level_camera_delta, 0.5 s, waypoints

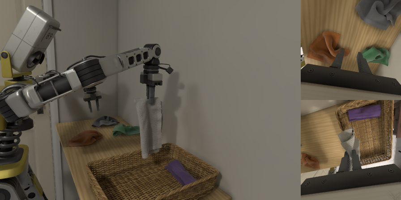R 6 183 853, 0 100 1, 49 1 -87, 8. L -366 362 1319, 13 99 6, 86 -14 48, 37. Base. Camera 532, 1 21 98, 100 -4 0

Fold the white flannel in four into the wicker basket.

R511557492500500500497 L500500500 B500500500
